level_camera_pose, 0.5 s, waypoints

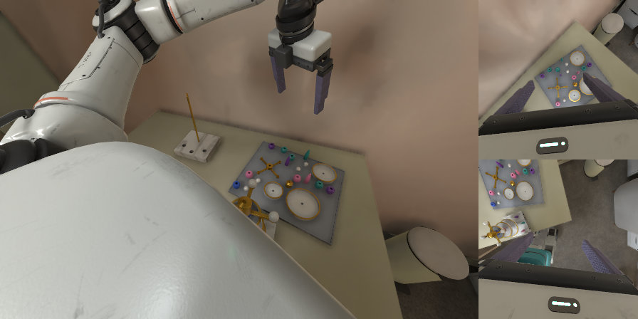R 308 91 -24, 0 100 0, 71 0 -70, 128. L 168 223 431, 34 91 22, 55 0 -84, 128. Base. Head 45 49. Camera 565, 0 75 66, 100 0 0
R577523244500600500571500430128 L542556358534591522555500416128 B500500500 E500500

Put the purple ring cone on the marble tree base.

L549597362534592518547500412088
